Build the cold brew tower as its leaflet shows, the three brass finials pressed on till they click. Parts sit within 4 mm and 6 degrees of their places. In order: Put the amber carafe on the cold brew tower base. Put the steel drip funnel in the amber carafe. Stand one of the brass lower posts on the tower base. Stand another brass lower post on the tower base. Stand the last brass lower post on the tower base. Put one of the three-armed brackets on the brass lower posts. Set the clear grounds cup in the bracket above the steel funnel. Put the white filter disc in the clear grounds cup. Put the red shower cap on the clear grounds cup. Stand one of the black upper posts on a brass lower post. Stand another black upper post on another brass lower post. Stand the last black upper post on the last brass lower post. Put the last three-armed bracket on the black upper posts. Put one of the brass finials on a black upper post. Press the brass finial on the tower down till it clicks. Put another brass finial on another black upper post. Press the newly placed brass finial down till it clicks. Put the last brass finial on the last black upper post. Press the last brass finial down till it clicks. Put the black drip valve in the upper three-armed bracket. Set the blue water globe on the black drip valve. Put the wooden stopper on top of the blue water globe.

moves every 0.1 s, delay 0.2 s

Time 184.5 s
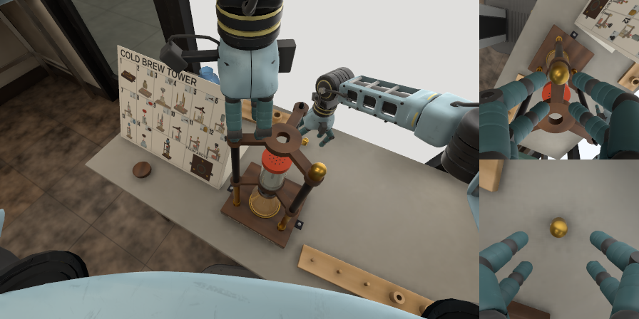C559 R558640355500600500600500500062t519461631i519539631m481539631r481462631e589558290 L503560302501600500493500600025t518521631i519479631m481481631r481519630e427515300

L499492499t500495500i500504500m500505500r500495500
L500493499t500495500i500506500m500505500r500495500
L500495499500500501500t500495500i500506500m500505500r500495500
L500498499t500495500m500505500r500495500
L500502498t500495500i500505500m500505500r500495500
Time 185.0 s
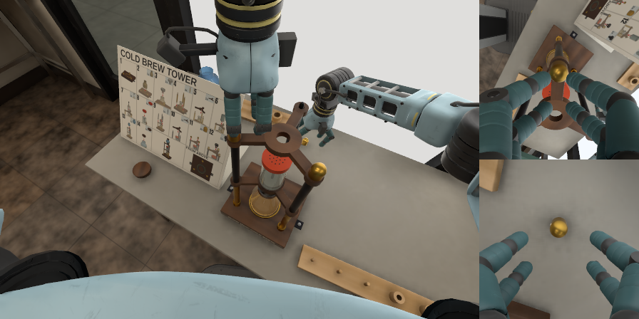C559 R558640355500600500600500500062t519461631i519539631m481539631r481462631e589558290 L503558302501600500493500600013t518514631i519485631m481486631r481515631e427514300

L500505498t500495500i500506500m500505500r500495500
L499508498t500495500i500506500m500505500r500495500
L499510499t500496500i500506500m500505500r500495500
L499511499t501497499i500505498m500505498r500495498
L499513499t501494497i500510495m500508496r500492496
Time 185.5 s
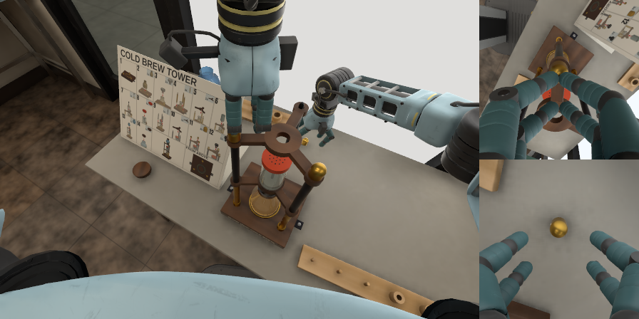C559 R558640355500600500600500500062t519461631i519539631m481539631r481462631e589558290 L503559302500600500493500600000t518507631i519492632m481493631r481508631e427514300

L499514500
hold
hold
hold
R499511501t500512500i500488500m500488500r500512500
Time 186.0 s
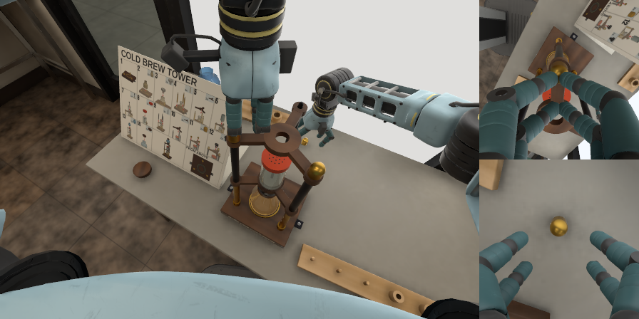C558 R558641356500600500600500500062t519461631i519539631m481539631r481462631e588559291 L503560303499600501493499600001t518508631i519491631m481494631r481506631e428515301

R499520501500500499500
R499524501t500512500i500488500m500488500r500512500
R499519501t500513500i500488500m500488500r500512500
R499512500t500513500i500488500m500488500r500513500
R499506500t500506500i500489500m500489500r500511500
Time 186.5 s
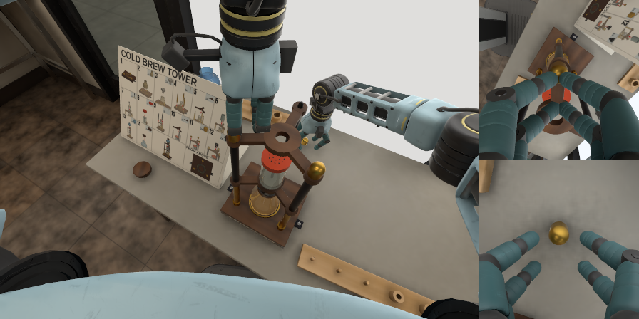C558 R558646356500600500600500500038t519474631i519527631m481527631r481473631e586561291 L503560303498600500493499600001t519508631i519491631m481494631r481506631e428515301

Rt500505500i500495500m500495500r500506500
Rt500502499r500502499
Rt500508497i500493497m500494497r500507497
Rt500511495i500486494m500487494r500513494
Ri500485494m500487495r500513495
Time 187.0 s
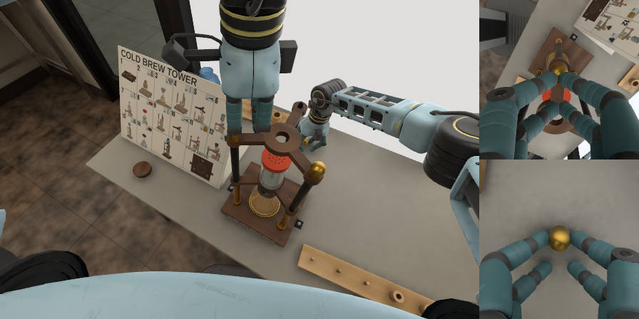C558 R558648356500600500600500500018t519484631i519518631m481517631r481485631e585563291 L503560303498600500493499600001t519508631i519491631m481494631r481506631e428515302

Rt500510497i500484494
R499499501
Rt500509497i500485494
Rt500508497i500487495m500498499r500503499
Rt500507498i500488496m500499500r500501500
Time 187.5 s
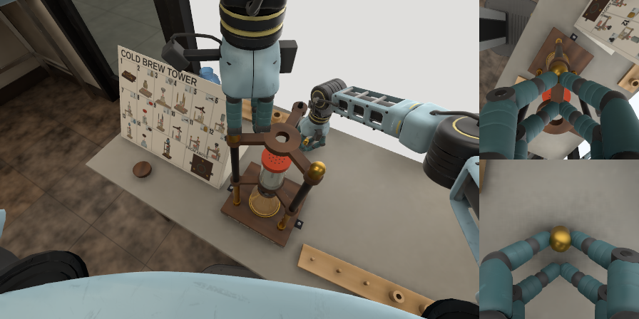C558 R558648356500600500600500500016t519486631i519517631m481507627r481494627e585563291 L503560303498600500493499600001t519508631i519491631m481494631r481506631e428515301

Rt500506498i500489496m500501500r500499500
Ri500490496
Rt500505498i500491497m500502500r500499500
Rt500509497i500486495m500497499r500504499 L499509500t500496499i500507498m500504498r500496498
Rt500512495i500481492m500491496r500509496 L499502500t500507501i500495500m500492500r500508500
R499499500i500480492 L499492500t500519501i500482501m500479501r500521501
R499498500t500513495i500479492m500491496r500509496 L499478500t500521501i500477501m500475501r500524501
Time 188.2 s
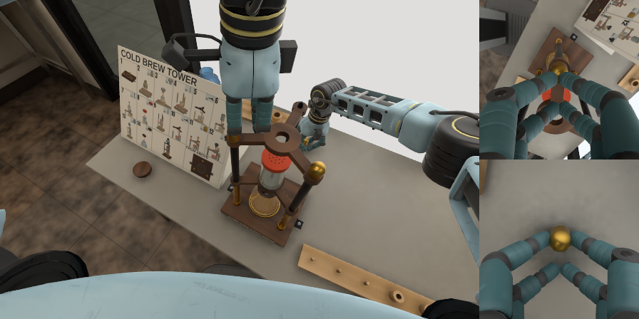C558 R558648356500600500600500500016t519485631i519517631m481509628r481493628e584563292 L503560303498600500493499600001t519508631i519491631m481494631r481506631e428515301

R500493499 L497469504t500521500r500519500
R500486498 L492472513t500510499
R496479492500501500500 L487485526t500504499
R488475483 L481502538
R481474474 L477514547
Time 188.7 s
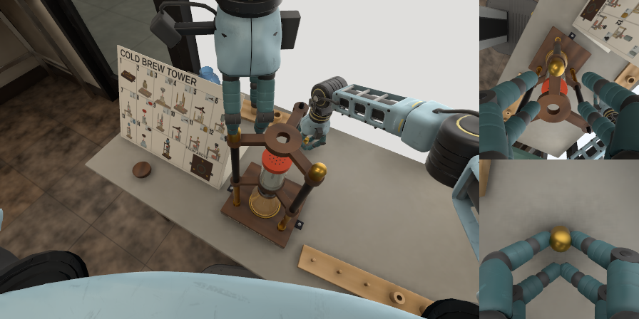C559 R558647356500600500600500500015t519486631i519517631m481507627r481495627e585562291 L502552304500600500493500600046t519532631i519470631m481470632r481530631e427513299

R476476466500501500500 L475520552
R476480465 L475522551e487515504
R479485469 L476521547
R485489478499501500500 L480517540
L484513532
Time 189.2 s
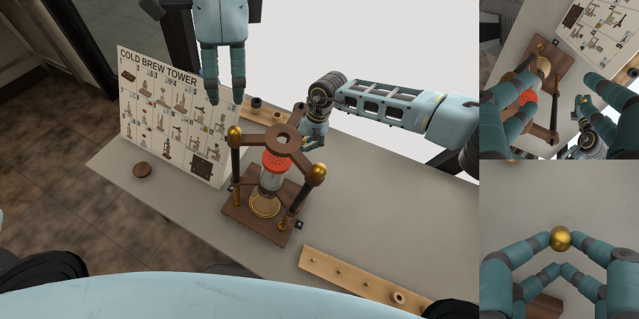C559 R551637347501600501600499498015t518486631i519517631m481507627r481495627e593555288 L494556322500600499494501600048t519532631i519468631m481468632r481532631e422518301

L489509522
L494505512
hold
L499501500
hold
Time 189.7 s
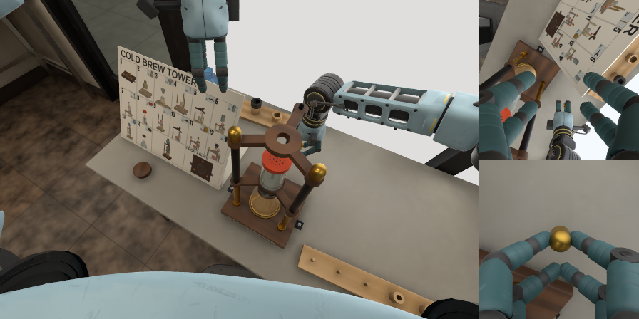C559 R547635341501600500600499497015t518486631i519517631m481507627r481495627e595554287 L488562335500600499493501600048t519532631i519468631m481468632r481532631e421522302

hold
hold
hold
R500500498
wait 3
R500499499i500479490
R500496499 L500496499
R500490499e499490501 L500490499e501492500
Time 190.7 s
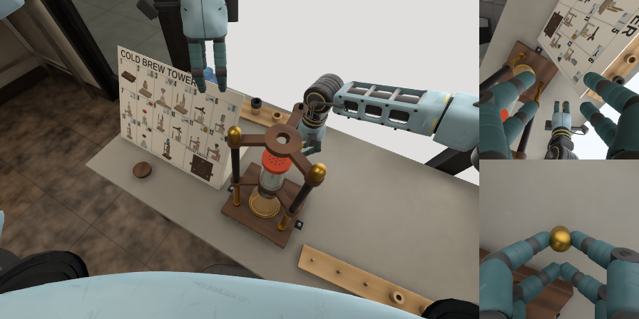C559 R547635341501600500600499497015t519486631i519517631m481507627r481495627e595554287 L488562335500600500493500600048t519532631i519468631m481468632r481532631e420522302

R500482499e498482501 L500483499e501484500
R500474499e499475501 L500475498e501477500
R499469498e499473501 L499470498e501474500
R500470499e499473500 L499470499e501473500
R500470499e499473501 L500469499e501473501
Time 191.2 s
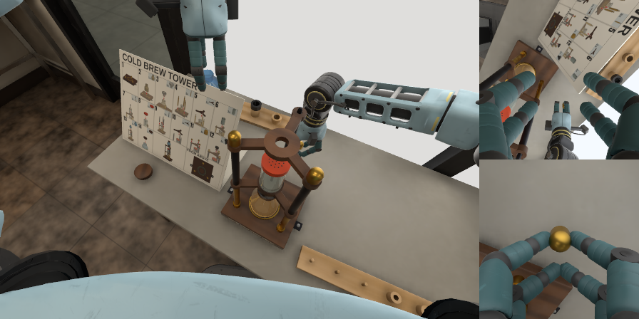C559 R547634341501600500600499497015t518486631i519517631m481507627r481495627e595553287 L488561335500600500493500600048t519532631i519468631m481468632r481532631e420521301

R500471499e499473501 L500471499e501472501
R500470499e499471501 L500469499e501471501
R500470499e499471501 L500470499e501471500
R499472499e499473501 L500472498e501473500
R499474499e498475501 L499475498e501475500
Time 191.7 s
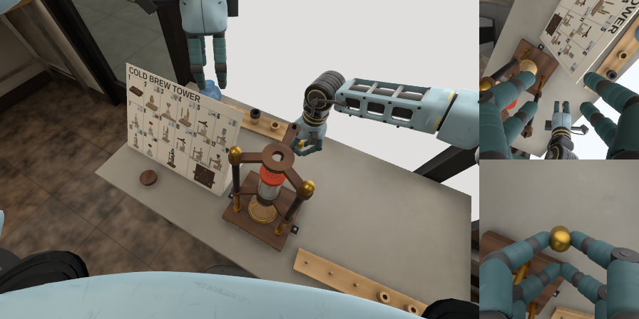C559 R547633341501600500600499497015t518486631i519517631m481507627r481495627e595553287 L488560335500600500493500600048t519532631i519468631m481468632r481532631e421521301

R499476499e498477501 L499476498e500477501
R500474499e499475501 L499474499e500475501
R500472499e499473500 L500472499e501473501
R500470499e499472500 L500471499e501472501
R500471498e499472501 L500471498e501471501
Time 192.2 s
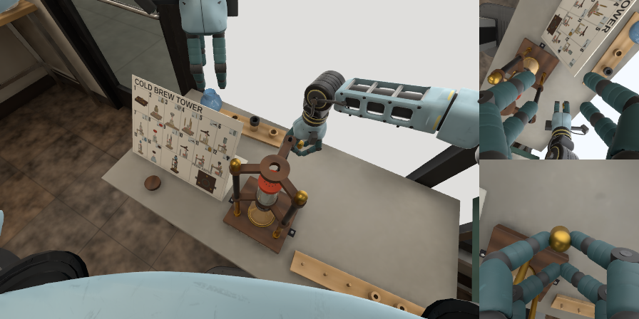C559 R547633341501600500600499497015t518486631i519517631m481507627r481495627e595552287 L487560335500600500493500600048t519532631i519468631m481468632r481532631e421521301

R500475498e498473501 L500475498e500473501
R500481499e497479501 L500481499e500478501
hold
hold
hold
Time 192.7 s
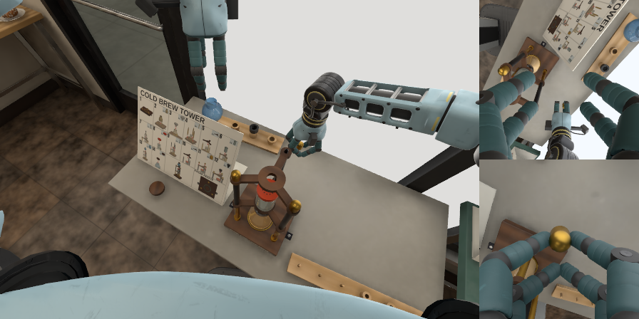C558 R547635341501600500600499497015t518486631i519517631m481507627r481495627e595553287 L488561335500600500493500600048t519532631i519468631m481468632r481532631e420521302

hold
hold
hold
B502504493
B505510481
B509517468
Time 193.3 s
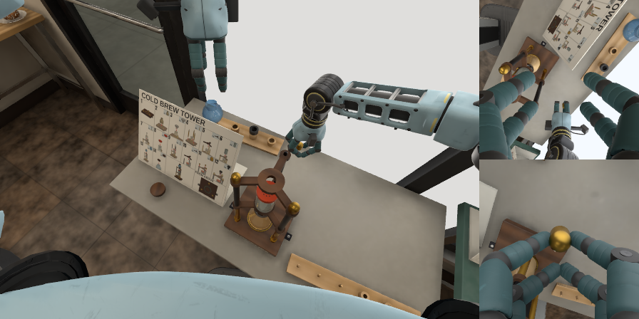C559 R547635341501600500600499497015t518486631i519517631m481507627r481495627e595553287 L488562335500600500493500600048t519532631i519468631m481468632r481532631e420522302

B513524457
B517530446
B520534438
R499499499 B522536432
B523538427
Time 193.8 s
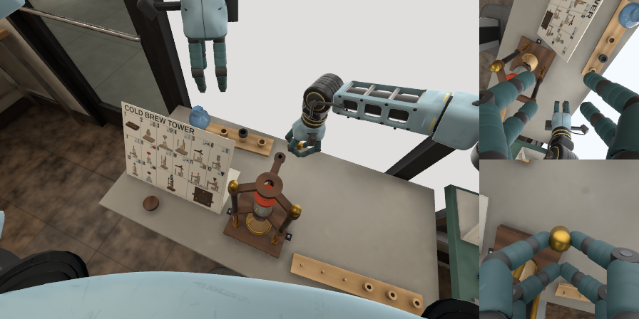C558 R547635342501600500600499497015t518486631i519517631m481507627r481495627e594554288 L487562336500600500493500600048t519532631i519468631m481468632r481532631e420522302

B523539425
B523539427
B522537431
B520534436
B517530444
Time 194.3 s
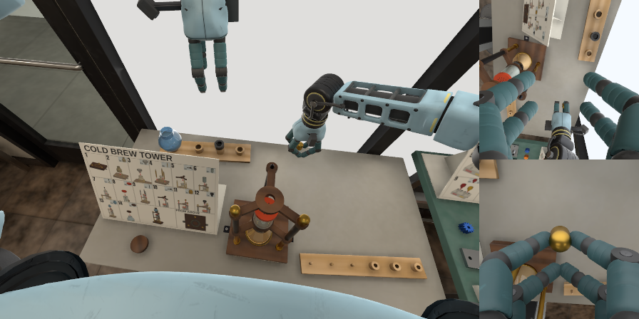C559 R547635341501600500600499497015t518486631i519517631m481507627r481495627e595553287 L488562335500600500493500600048t519532631i519468631m481468632r481532631e420522302

B514525454
B510519466
B506512479
B503504491
hold
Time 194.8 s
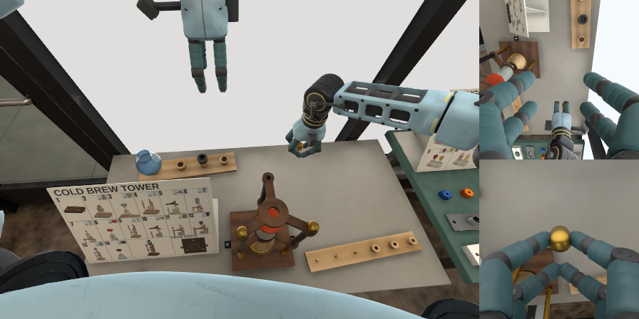C559 R548635341501600500600499497015t518486631i519517631m481507627r481495627e596553286 L488562335500600500493500600048t519532631i519468631m481468632r481532631e421522301

hold
hold
hold
hold
hold
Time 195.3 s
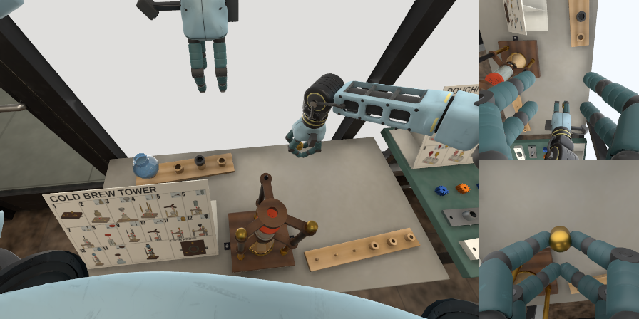C558 R547635341500600500600500497015t518486631i519517631m481507627r481495627e594553287 L488562335500600500493500600048t519532631i519468631m481468632r481532631e420522302

hold
L500499498
hold
hold
R497494496 L497507500500501500500
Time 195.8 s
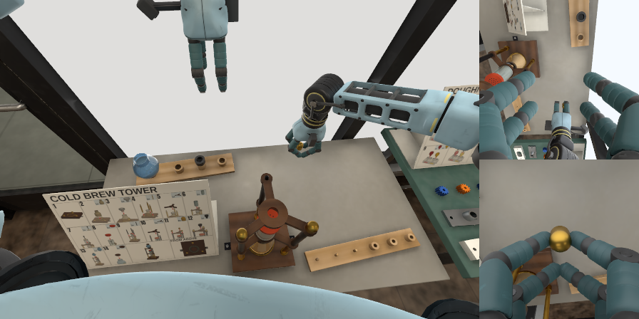C559 R547635341501600500600499497015t518486631i519517631m481507627r481495627e595553287 L488562335500600500493500600048t519532631i519468631m481468632r481532631e420522302

R494487491 L495516502500502500500
R489477485 L492530505500505500500
R485469479 L488542508500508500500
R481459474 L485554511500511500500
R477453470 L482563513500513500500
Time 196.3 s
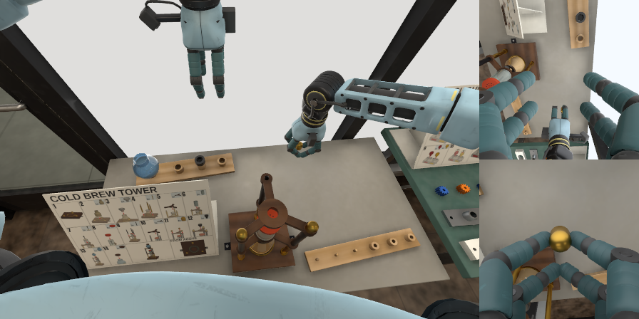C559 R545631338501600500600499497015t518486631i519517631m481507627r481495627e596552287 L486568336500600500497500600048t519532631i519468631m481468632r481532631e419524302

R475449467 L481568513500515500500
R473447465 L481570513501517499500
R472449462 L481570513501519499500
R471450460 L481570514501520500500
R469454457e494477501 L481570514501520500500e496528502
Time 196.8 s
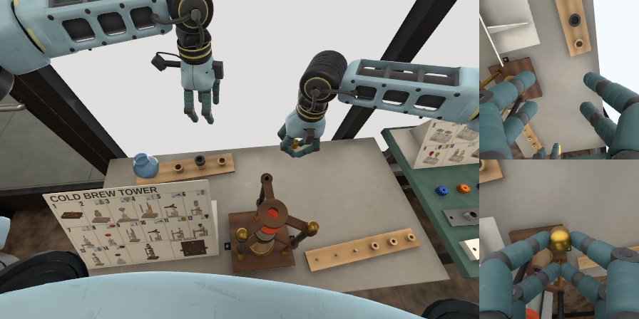C559 R536612326500600501600500497015t518486631i519517631m481507627r481495627e599543285 L479594342500600499516501599048t519532631i519468631m481468632r481532631e414535303

R468459454e490477503 L481570514501520500500e500527501
R467465453499500500500 L480571514501521500500
R467472453 L480571515501521500500
R470485457 L481570515501520500500
R475499464 L481570514501519499500
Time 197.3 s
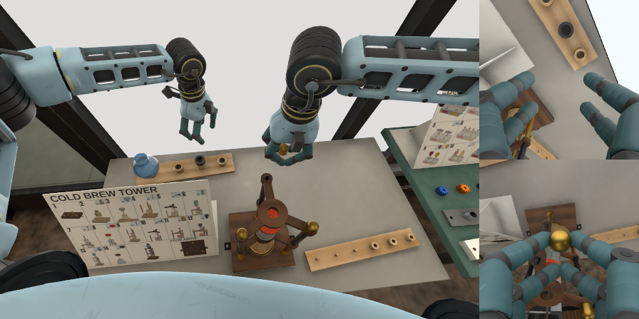C559 R523595310500600501600500497015t518486631i519517631m481507627r481495627e596534285 L472623349500600499543501590048t519532630i519468631m481468632r481532631e413547304

R483512475 L482570514502518499500
R491518485 L483570513502516500500
R497515493 L485567512502514500500
R500509497t500512496i500479490 L488561510502512500500
L492549506502509500500
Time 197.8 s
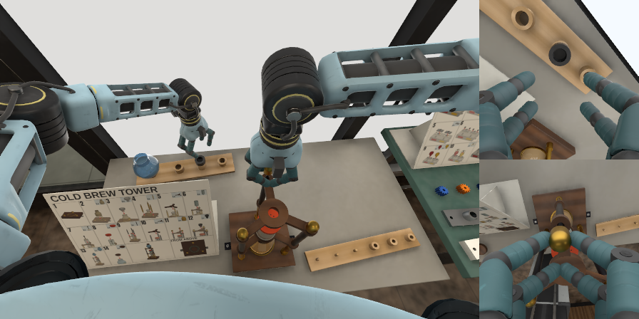C559 R515596299501600500600499497015t518486631i519517631m481507627r481495627e591533288 L465651355500600499565501576048t519532630i519468631m481468632r481532631e418561304

L496537502
L499522500501503500500
L500511499
hold
hold
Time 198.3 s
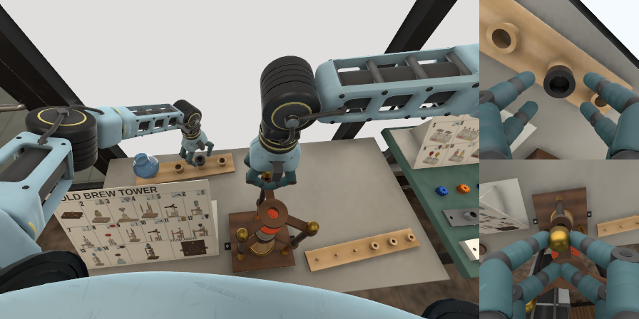C559 R515598298501600500600499497015t518485631i519516630m481507627r481495627e590534289 L462668357500600499572500569048t519532630i519468631m481468632r481532631e425572303

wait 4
L501498499
hold
R501499498
hold
hold
hold
R501502500499500502500
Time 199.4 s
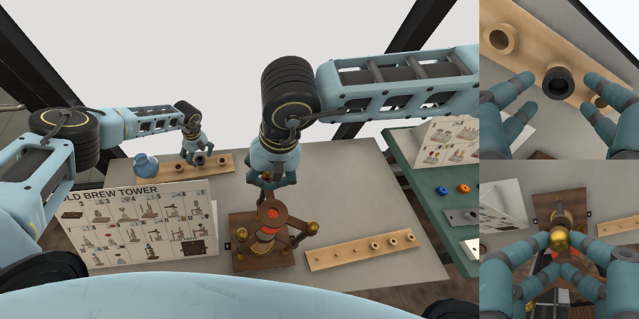C559 R515598298500600500600500497015t518485631i519516630m481507627r481495627e590534289 L462669357500600500572500569048t519532630i519468631m481468632r481532631e426572303

R501505500498500503500
R502508500498500503500
R501510499
R501512499t500514495i500481492
R500513499
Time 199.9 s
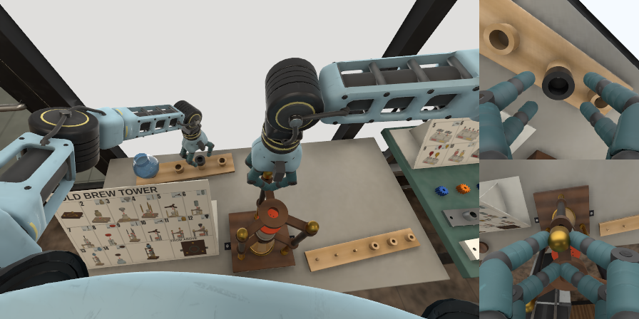C559 R516599298498600498600502497015t518485631i519516630m481507627r481495627e592535288 L462669357500600500572500569048t519532630i519468631m481468632r481532631e426572303

R500510499
hold
hold
hold
Rt500510496i500485494m500493497r500506497
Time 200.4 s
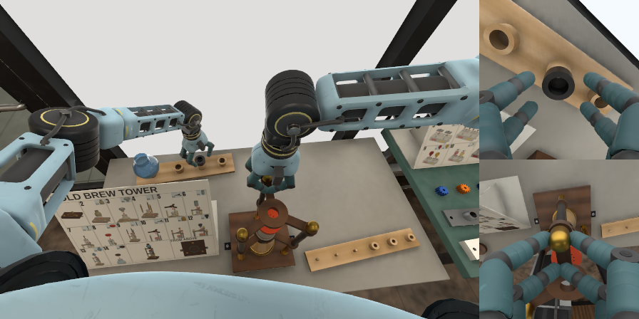C559 R516603299497600498600502497015t518485631i519516631m481507627r481495627e592537289 L462669357500600500572500569048t519532630i519468631m481468632r481532631e426572303

R501499499t500503499i500495498m500498499r500502499
Rt500499500i500501500m500501500r500499500
R500497499t500497500i500503500m500503500r500497500
R500491498501500499500t500495500i500505500m500505500r500495500
R500486498502500498500t500494500i500506500m500508502r500490502
R500487498502500497500t500496500i500504500m500509503r500489503
Rt500499500i500499501m500508503r500490503
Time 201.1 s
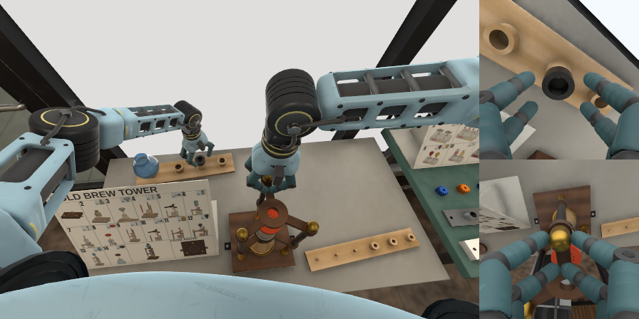C559 R516602298498600498600502497022t518482631i519520631m481510628r481492628e592537288 L462669357500600500572500569048t519532630i519468631m481468632r481532631e426572303

Ri500498500
Rm500504501r500496501
R501499499
hold
R501497498t500506499i500495500m500496500r500505500
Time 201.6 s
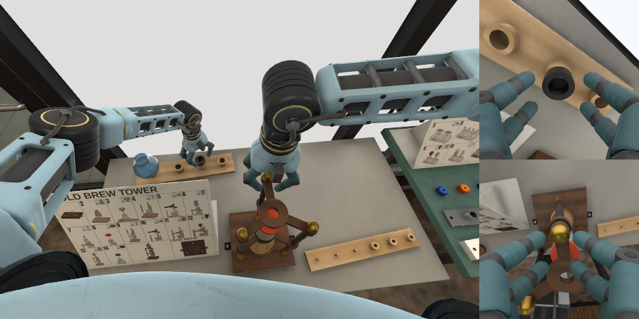C559 R516599298500600500600500497026t518479631i519521631m481520631r481480631e591535289 L462669357500600500572500569048t519532630i519468631m481468632r481532631e426572303

R500494498r500505500
R500492499t500506500m500495500
R500493499t500504500i500495500m500496500r500505500
Rt500504500i500495500m500496500r500505500
Rt500505500i500495500m500496500
R500502499t500505500i500495500m500496500r500505500
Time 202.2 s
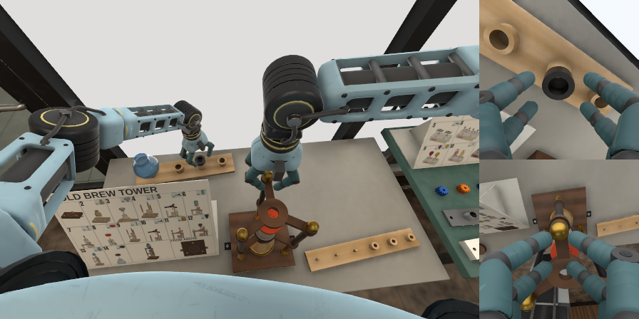C559 R516597298500600500600500497015t518486631i519516631m481516631r481485631e591534288 L462669357500600500572500569048t519532630i519468631m481468632r481532631e426572303

R500505499t500505500i500495500m500496500r500505500
R500508499t500505500i500495500m500496500r500505500
R500509499t500505500i500495500m500501500r500505500
R501510499t500503500i500495500m500501500r500504500e501501500
R501513498t500505497i500491496m500492497r500507496
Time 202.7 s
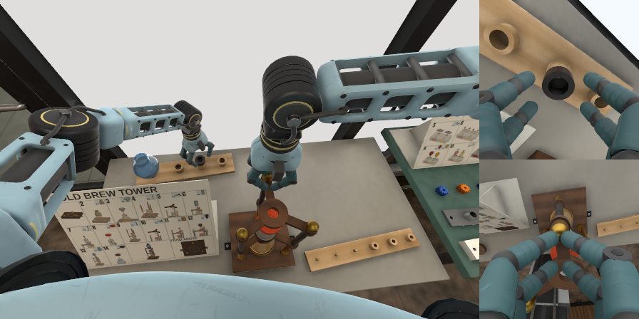C559 R516598298500600500600500497000t518493631i519509631m481510631r481492631e591535289 L462669357500600500572500569048t519532630i519468631m481468632r481532631e426572303

R501514499
R501513499r500505497
hold
hold
hold
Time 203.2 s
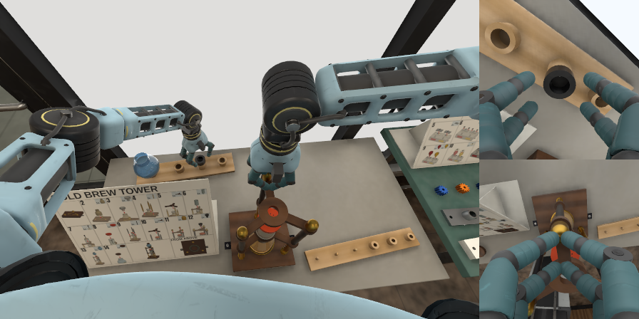C558 R516599299500600502600500497001t518493630i519510630m481508630r481495630e591534290 L462669358500600500572500569048t519532630i519468631m481468632r481532631e426573304

L500506501t500495501i500505500m500506500r500495500
L500512501
L500516501501500500500i500505499r500495500
L500515501t500495500i500506500m500506500r500495500
L500513500t500494500i500505500m500506500r500495500
L500509500t500494499i500505500m500506499r500495500
